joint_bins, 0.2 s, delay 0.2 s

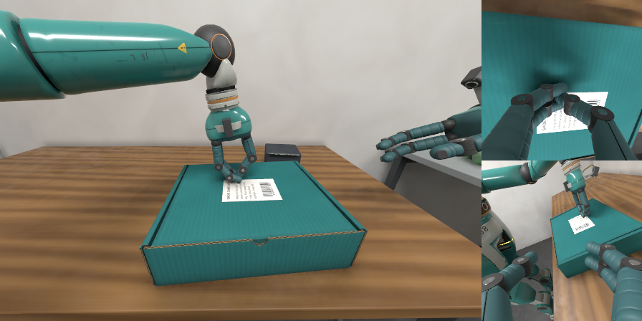R joints 30 56 -7 85 -53 90 -146, 426 -257 991, -6 94 -35, 94 -7 -34, 65, tips 0 -42 145, 12 41 147, -12 41 146. L joints 77 27 -56 75 -106 88 -27, 519 5 899, 3 -17 -98, 7 -98 18, 0, tips 0 -1 142, 12 -1 145, -12 -2 144. Torso joints 484. Base. Head 0 24. Camera 200 0 1075, 91 0 -40, 0 -100 0

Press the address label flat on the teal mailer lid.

128 128 128 128 128 128 128 132 128 128 128 128 128 128 128 128 128 131 123 127 123 128 128 129 0 128 128 128 128 128 128 128 128 128 128 128 128 128 128 128
